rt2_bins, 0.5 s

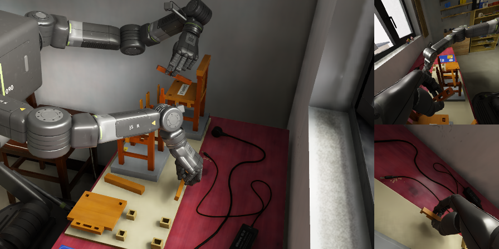R 637 -39 50, -26 0 -97, 97 0 -26, 6, tips 15 41 123, 23 62 125, 6 63 125, -10 41 57, -20 37 57. L 518 207 267, -38 -25 -89, -36 92 -11, 13, tips 14 -26 125, 24 -53 124, 5 -53 124, -10 -42 57, -20 -35 60. Base. Camera 830 -885 841, -18 80 -57, 97 25 5

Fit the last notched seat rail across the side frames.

0 128 128 187 128 128 128 255 128 128 128 128 128 128 128 128 128 128 128 128 128 128 128 128 128 128 128 128 128 254 128 128 128 128 128 128 128 128 128 128 128 128 128 128 128 128 128 128
